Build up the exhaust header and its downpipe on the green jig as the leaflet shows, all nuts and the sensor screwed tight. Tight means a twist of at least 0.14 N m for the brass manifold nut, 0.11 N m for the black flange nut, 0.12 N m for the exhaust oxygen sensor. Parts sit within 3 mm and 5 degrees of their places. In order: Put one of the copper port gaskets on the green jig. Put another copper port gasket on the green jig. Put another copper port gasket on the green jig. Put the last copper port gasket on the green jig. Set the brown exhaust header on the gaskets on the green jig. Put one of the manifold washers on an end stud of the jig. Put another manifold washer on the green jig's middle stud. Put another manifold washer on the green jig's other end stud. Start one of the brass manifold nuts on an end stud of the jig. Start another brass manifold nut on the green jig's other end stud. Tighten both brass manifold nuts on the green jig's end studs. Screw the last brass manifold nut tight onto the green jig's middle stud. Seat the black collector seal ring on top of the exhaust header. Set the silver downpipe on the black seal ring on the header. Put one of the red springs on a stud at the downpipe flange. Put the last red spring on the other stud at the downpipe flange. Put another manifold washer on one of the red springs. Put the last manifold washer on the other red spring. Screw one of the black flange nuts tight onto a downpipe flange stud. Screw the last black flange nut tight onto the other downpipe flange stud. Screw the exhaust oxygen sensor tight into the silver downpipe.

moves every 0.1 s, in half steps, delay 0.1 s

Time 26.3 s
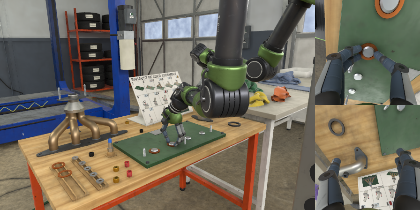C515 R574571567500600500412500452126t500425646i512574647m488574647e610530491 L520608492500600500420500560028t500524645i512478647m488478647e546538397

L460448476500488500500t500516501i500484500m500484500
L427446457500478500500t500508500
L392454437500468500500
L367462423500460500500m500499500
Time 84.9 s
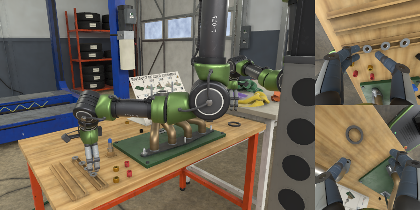C515 R602584554500600500497500400100t500441645i512558647m488558646e627537455 L446603432500600500461500592035t500526646i512474647m488474647e537538400

L503524500t500495500i500505500m500505500
L501514498t500495500i500505500m500505500
Lt500495500i500505500m500505500
Lt500495500i500505500m500505500
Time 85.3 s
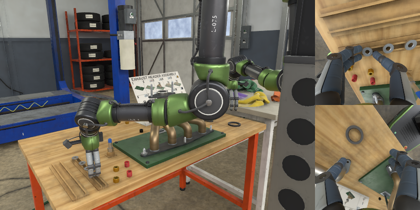C515 R602584554500600500497500400100t500441645i512558647m488558646e627537455 L447609433500600500461500592023t500520646i512480647m488480647e537538400

Lt500495500i500505500m500505500
Lt500495500i500505500m500505500
Lt500495500i500505500m500506500
Lt500501500i500505500m500506500
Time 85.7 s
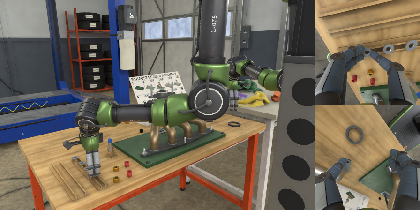C515 R602584554500600500497500400100t500441645i512558647m488558646e627537455 L447609432500600500461500592013t500515646i512485647m488485647e537538400

Lt500502500i500506500m500503500
Li500503500m500501499
Lt500495498i500502498m500503498
L503492500t500491497i500504497m500505497
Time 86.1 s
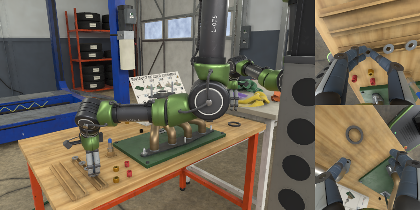C515 R602584554500600500497500400100t500441645i512558647m488558646e627537455 L447609432500600500461500592008t500514646i512490647m488489647e537538400

L503482500t500489496i500506497m500507497
L501468498t500493498i500504498m500506498
L501462498t500493498
L501468498
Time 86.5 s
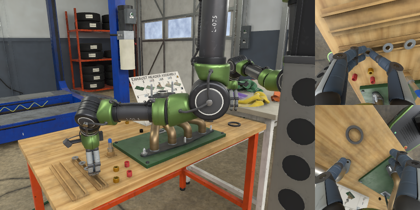C515 R602584554500600500497500400100t500441645i512558647m488558646e627537455 L447608433500600500461500592007t500513645i512489647m488489647e538538400

hold
hold
hold
hold
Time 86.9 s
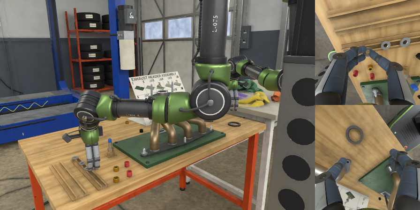C515 R602584554500600500497500400100t500441645i512558647m488558646e627537455 L447603432500600500461500592007t500513646i512489646m488489647e538538400

L503494505496518499500
L507492511490538497500
L517492521482570496500
L526494528478596498500
L537494534476618501500
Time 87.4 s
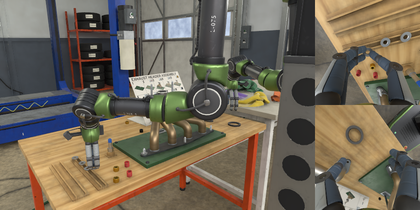C515 R602584554500600500497500400100t500441645i512558647m488558646e627537455 L448603434500600496476504597007t500513646i512489646m488489647e536538401

L547494534476630504500
L555494533478636508500t500492497i500506498
L562496531481636511500t500491496m500508497
L568498530486638515500i500507497
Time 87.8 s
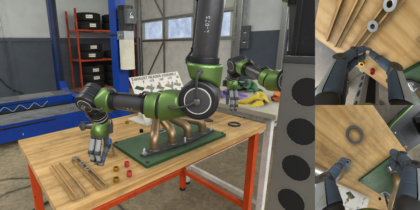C515 R602584554500600500497500400100t500441645i512558647m488558646e627537455 L453602438493599485531516594007t500513646i512489646m488489647e533538402

L569498529490638515500
L573498527496638515500
L576500526499638514500
L580500525503638512500
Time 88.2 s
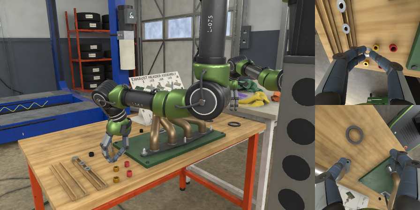C515 R602584554500600500497500400100t500441645i512558647m488558646e627537455 L463602444473596491587528540007t500512645i512489647m488488647e538538399

L580498525507638511500
L580496525507638508500
L580496527508638506500
L582496529506638502500
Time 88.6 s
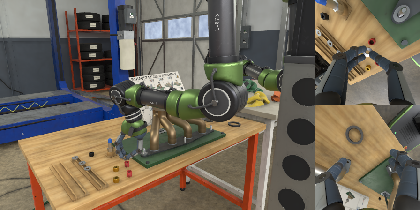C515 R602584554500600500497500400100t500441645i512558647m488558646e627537455 L475601448469594516590535472007t500512645i512489647m488488647e546538393

L581496530506638499500
L581494533504638498500
L580494537502638497500
L580492540500638497500
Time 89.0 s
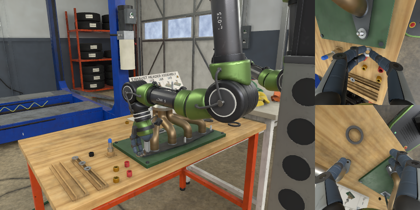C515 R602584554500600500497500400100t500441645i512558647m488558646e627537455 L488601454488593536548537420007t500512645i512489647m488488647e549537389

L579490545497638498500
L580488550494638501500t500493498i500505499m500506498
L580488553492638504500
L581486559491638508500i500505498
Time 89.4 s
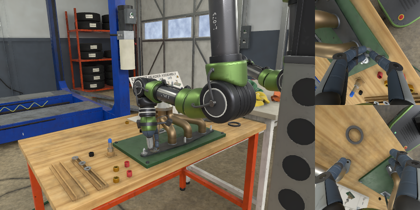C515 R602584554500600500497500400100t500441645i512558647m488558646e627537455 L501600460516593534482536409007t500512645i512489647m488488647e545537388

L581484561490636513500
L581482566492634517500
L580480570494632521500
L580478576497632526500
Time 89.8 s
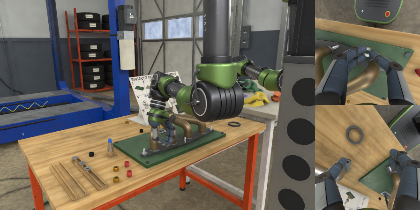C515 R602584554500600500497500400100t500441645i512558647m488558646e627537455 L512598468527595515429530437007t500512646i512489647m488488647e539538391

L578476579505630529500t500492496i500506497m500507497
L577474583511628531500t500491496m500508497
L573472582518622532500i500507497
L562474574521606529500
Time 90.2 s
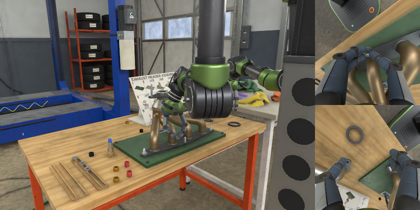C515 R602584554500600500497500400100t500441645i512558647m488558646e627537455 L523595480517598496401517499007t500512646i512489647m488488647e536538396

L549476561523584523500
L532484540517554514500
hold
L505496507506512502500t500492497i500506498m500507497
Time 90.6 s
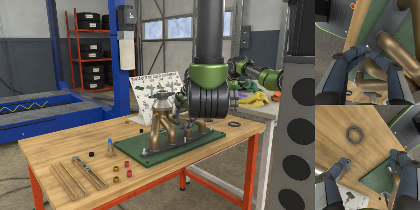C515 R602584554500600500497500400100t500441645i512558647m488558646e627537455 L533591492500600502417499555007t500512646i512489647m488488647e535538396

Lt500493497i500505498
hold
hold
L501514498
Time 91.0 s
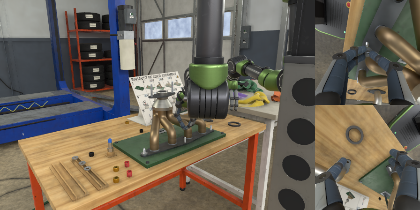C515 R602584554500600500497500400100t500441645i512558647m488558646e627537455 L534590493499600504420496560007t500512646i512489647m488488647e535538395

L501526498
L500538500
L500538500
L500536500
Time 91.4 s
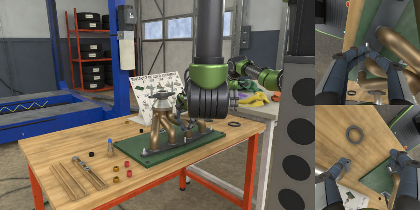C515 R602584554500600500497500400100t500441645i512558647m488558646e627537455 L534594493499600504420497560007t500512645i512489647m488488647e535538395

L501530498501500498500
L501524498
L501522498
L501518498
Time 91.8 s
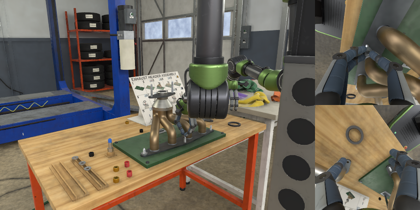C515 R602584554500600500497500400100t500441645i512558647m488558646e627537455 L534599494499600505420497560007t500512645i512489647m488488647e535538395

L501514498500500500500
L501512498
L500510497
hold
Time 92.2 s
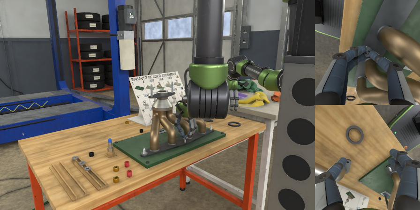C515 R602584554500600500497500400100t500441645i512558647m488558646e627537455 L534602494500600504420497560007t500512645i512489647m488488647e535538396

hold
hold
hold
Lt500496498i500503499m500504498
L501496498500502500500t500505500i500494500m500495500
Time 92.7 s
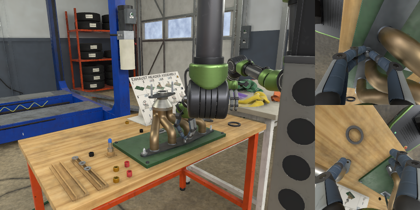C515 R602584554500600500497500400100t500441645i512558647m488558646e627537455 L534602494500600504420497560007t500512645i512489647m488488647e535538396

L501474498t500515500i500485500m500486500
L499448494500496500500t500518500i500482500m500482500
L491412483498482496500m500486500
L480394464495464491500
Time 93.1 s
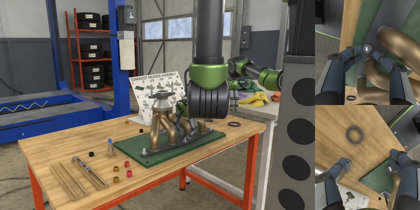C515 R602584554500600500497500400100t500441645i512558647m488558646e627537455 L534600494500600504420497560029t500524645i512478647m488478647e535538395

L461402439494434482500t500502500
L445430418491408475500
L433464407495388471500
L426492404498376470500
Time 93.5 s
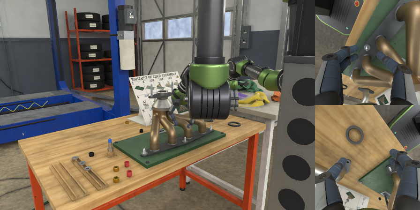C515 R602584554500600500497500400100t500441645i512558647m488558646e627537455 L530586488504600503409503542042t500530645i512471646m488471647e536538393

L426512406502370471500
L424522412505368474500
L425528418510366477500
L424530425512366481500
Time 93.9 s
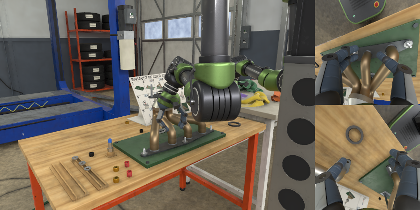C515 R602584554500600500497500400100t500441645i512558647m488558646e627537455 L518585473518598512407521471043t500530645i512471646m488470647e538537386

L426532432513364487500
L427532438513364490500
L426530445512364494500
L426526452512364497500
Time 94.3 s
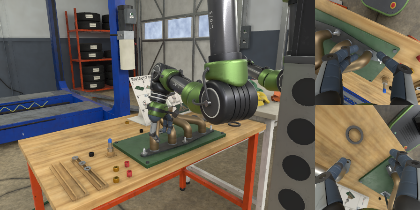C515 R602584554500600500497500400100t500441645i512558647m488558646e627537455 L506590463512594531451532419043t500530645i512471646m488470647e545536382

L427522460511362499500
L428520466509362502500
L425520472508362503500
L424518476505362504500
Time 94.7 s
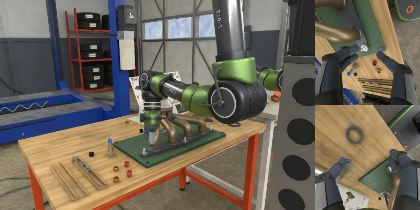C515 R602584554500600500497500400100t500441645i512558647m488558646e627537455 L496593457491592538508538408043t500530645i512471646m488470647e550536382

L425516479503360502500
L424512484502360501500
L426512485501360498500
L423510488501360498500
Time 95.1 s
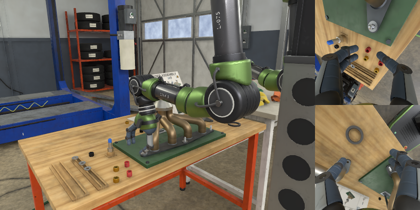C515 R602584554500600500497500400100t500441645i512558647m488558646e627537455 L482597453463591520573541445043t500530645i512471646m488470647e548537388

L422510489501360496500
L419508490502360494500
L419506490505360491500
L419504487509362489500
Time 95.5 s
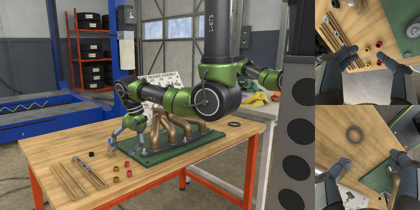C515 R602584554500600500497500400100t500441645i512558647m488558646e627537455 L470598451461591491591540510043t500530645i512471646m488470647e540538397

L419504487513362487500
L418504484517362488500
L418504481523364487500
L420502478529364492500
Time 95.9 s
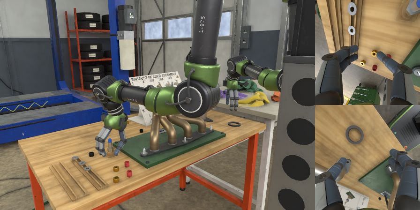C515 R602584554500600500497500400100t500441645i512558647m488558646e627537455 L457599449481594473562533571043t500530645i512471646m488470647e529538405

L421502474537368496500
L425502472540374501500
L437502471541392506500
L450500473535414510500
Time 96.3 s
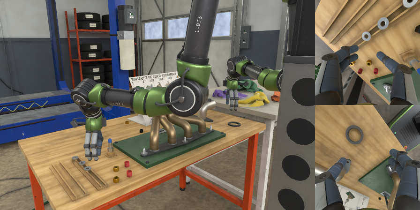C515 R602584554500600500497500400100t500441645i512558647m488558646e627537455 L445600446502599484499516599043t500530645i512471646m488470647e524537405

L470500479523444510500
L484498488512470507500
hold
hold
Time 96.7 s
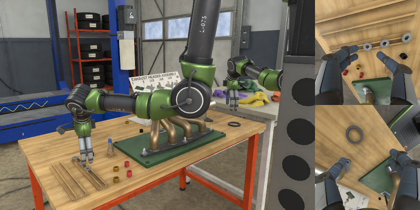C515 R602584554500600500497500400100t500441645i512558647m488558646e627537455 L438600443501600500462501592043t500530645i512471646m488470647e527538403

hold
hold
L503516500t500496500i500505500m500506500
L504532501499502502500
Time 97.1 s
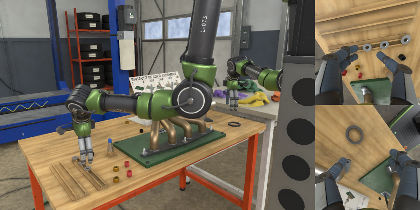C515 R602584554500600500497500400100t500441645i512558647m488558646e627537455 L438600442500600500460500592043t500530645i512471646m488471647e528538403

L504542501t500496500i500505500
L504540501t500496500i500505500m500506500
L503532500t500496500i500505500m500506500
L503524500t500496500i500505500m500506500
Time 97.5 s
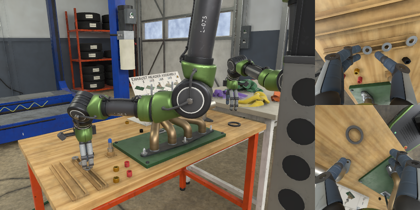C515 R602584554500600500497500400100t500441645i512558647m488558646e627537455 L438606443500600500461500592032t500526645i512476646m488477647e527538403

Lt500496500i500505500m500506500
Lt500496500i500505500m500506500
L501502498t500496500i500505500m500506500
Lt500496500i500505500m500506499
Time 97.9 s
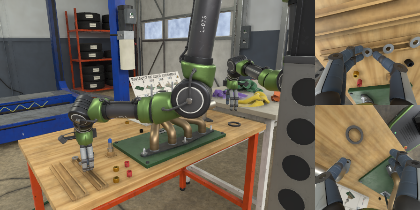C515 R602584554500600500497500400100t500441645i512558647m488558646e627537455 L439609443500600500461500592019t500520645i512483646m488485647e527538403

Lt500496500i500505500m500506499
Lt500496500i500505500m500505500
Lt500496500i500505500m500505500
Lt500496500i500505500m500499500
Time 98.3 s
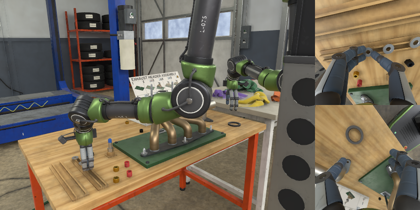C515 R602584554500600500497500400100t500441645i512558647m488558646e627537455 L439609443500600500461500592010t500516645i512489647m488490647e527538403

Lt500496500i500505500
L503498500t500498500i500500499
L503492500t500498499i500503498m500505499
L501482498t500495497i500506497m500508498
L501468498t500492496i500508497m500509497
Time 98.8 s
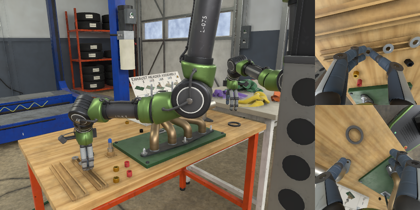C515 R602584554500600500497500400100t500441645i512558647m488558646e627537455 L439609443500600500461500592007t500513645i512490647m488489647e527538403

L501462498
L501468498
hold
hold
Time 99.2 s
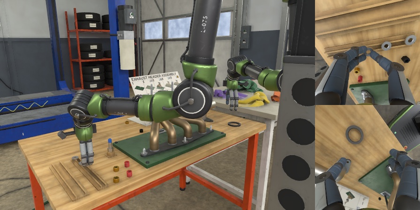C515 R602584554500600500497500400100t500441645i512558647m488558646e627537455 L439605443500600500461500592007t500514645i512491647m488491647e528538403

hold
hold
L521488509500510500500
L545478520500524500500
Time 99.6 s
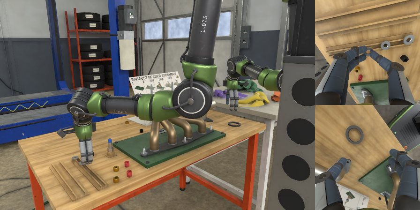C515 R602584554500600500497500400100t500441645i512558647m488558646e627537455 L439603443500600500461500592007t500514645i512491647m488491647e528538403

L583464537501544498500
L613456550501562498500
L636452563501574498500
L647452569501582498500
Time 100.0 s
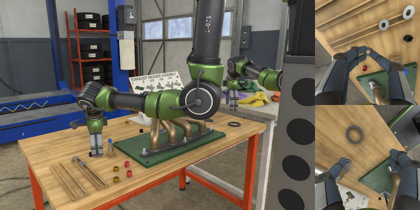C515 R602584554500600500497500400100t500441645i512558647m488558646e627537455 L451598448500600500483500599007t500514645i512491647m488491647e533538401

L652454576502586497500
L653456577501586496500
L654458580501586496500
L655460581501586496500
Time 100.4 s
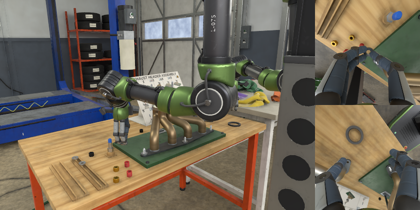C515 R602584554500600500497500400100t500441645i512558647m488558646e627537455 L473591460500600500527500596007t500514645i512491647m488491647e541538398

L654462583501586496500
L655466584501586496500
L653468587501586496500
L653472590501586496500
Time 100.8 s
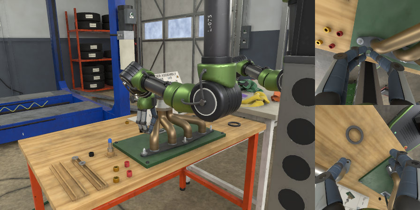C515 R602584554500600500497500400100t500441645i512558647m488558646e627537455 L497585473501600499567500574007t500514645i512491647m488491647e541538395

L652476594501584496500
L652482594501584496500
L651486599501584496500
L650490600501582496500
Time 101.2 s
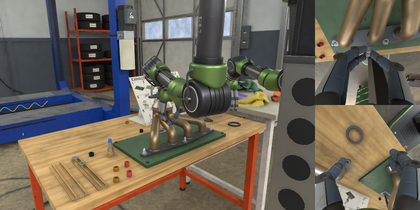C515 R602584554500600500497500400100t500441645i512558647m488558646e627537455 L520582487501600498593499538007t500514645i512491647m488491647e536538401

L648496606501582496500
L647504608500582497500
L643512612500580497500
L639520614500580497500
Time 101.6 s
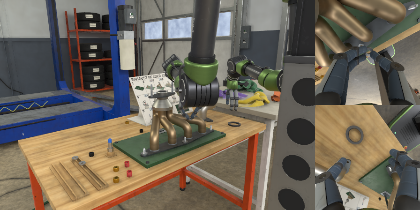C515 R602584554500600500497500400100t500441645i512558647m488558646e627537455 L539582501501600497600499500007t500514645i512491647m488491647e533537418

L632528617500576497500
L624534615500574497500
L606536601500562497500
L584532581501550498500
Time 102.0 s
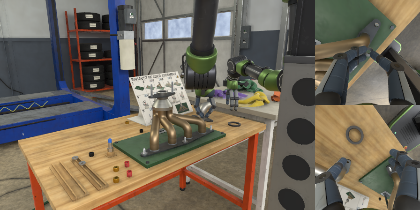C515 R602584554500600500497500400100t500441645i512558647m488558646e627537455 L562587522500600495590498456007t500514645i512491647m488491647e538528443

L553520552501532498500
hold
L509502507
hold
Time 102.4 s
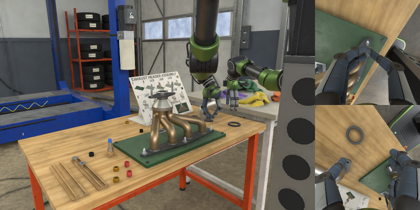C515 R602584554500600500497500400100t500441645i512558647m488558646e628537454 L570591531500600495580497441007t500514645i512491647m488491647e544517460

hold
hold
L500512497503500500500
L498526499
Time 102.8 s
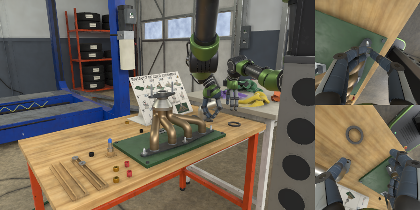C515 R602584554500600500497500400100t500441645i512558647m488558646e628537454 L571591531500600496580497440007t500514645i512491647m488491647e545517460

L498536499
L498536499502500501500
L498532499
L500530497502500501500
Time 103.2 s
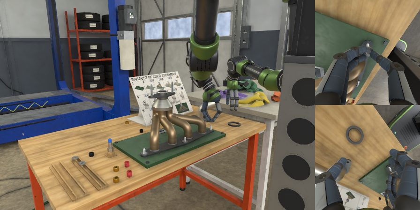C515 R602584554500600500497500400100t500441645i512558647m488558646e628537454 L570595531500600497580498440007t500514645i512491647m488491647e545516461

L501524498
L500520497
L500516497
L500514497
